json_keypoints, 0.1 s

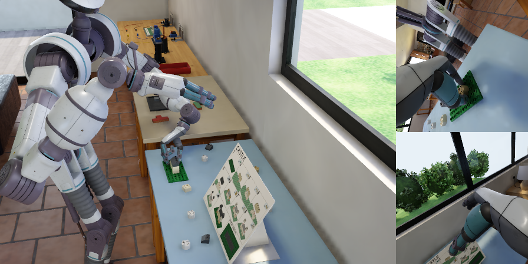R 574 -440 631, 49 63 -60, 85 -52 14, 119, tips 21 -14 152, 30 130 154, 6 130 155. L 372 161 28, 20 -48 -85, 92 40 -1, 17, tips 20 -31 153, 23 -81 154, 9 -56 79. Base. Camera 771 -1630 1135, -13 88 -46, 99 15 0
{"right": {"points": [515.4, -515.6, 703.1, 514.9, -404.0, 620.7, 632.4, -475.6, 640.3], "thumb": [21.3, -13.6, 151.9], "index": [29.9, 129.6, 153.6], "middle": [5.7, 130.2, 154.5]}, "left": {"points": [348.0, 218.6, 130.6, 388.7, 168.5, 27.7, 354.8, 153.7, 28.2], "thumb": [19.6, -31.1, 152.8], "index": [23.1, -80.9, 154.4], "middle": [8.9, -56.1, 78.9]}, "base": [0.0, 0.0, 0.000]}

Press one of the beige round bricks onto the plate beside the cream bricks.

{"right": {"points": [516.0, -515.6, 702.2, 515.5, -404.1, 619.9, 633.0, -475.7, 639.3], "thumb": [21.2, -13.5, 151.9]}, "left": {"points": [348.3, 218.3, 132.1, 392.7, 170.0, 29.3, 351.8, 152.0, 29.7], "thumb": [20.6, -24.1, 152.9], "index": [22.1, -87.9, 154.3], "middle": [8.9, -55.6, 82.4]}}
